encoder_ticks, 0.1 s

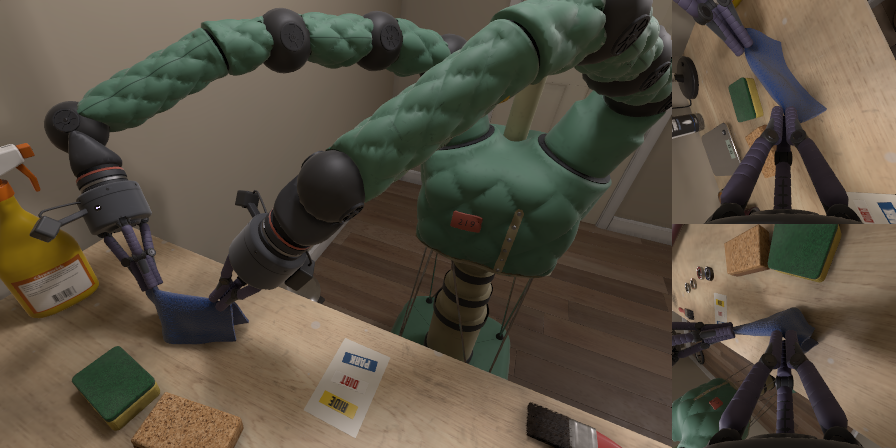R joints 33 61 2 37 23 77 103, 684 -433 968, 26 59 -77, 64 -70 -32, 6. L joints -30 79 -12 66 16 26 98, 662 -314 970, 26 -58 -77, -95 0 -32, 5. Torso joints 265. Camera 894 -18 1352, -72 -36 -59, -45 89 1
2418,2744,2067,2469,2313,2925,3224,6,1708,2945,1915,2797,2228,2342,3165,5,265

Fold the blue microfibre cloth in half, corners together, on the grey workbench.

2417,2746,2065,2466,2314,2928,3226,7,1708,2944,1915,2796,2227,2342,3166,0,265
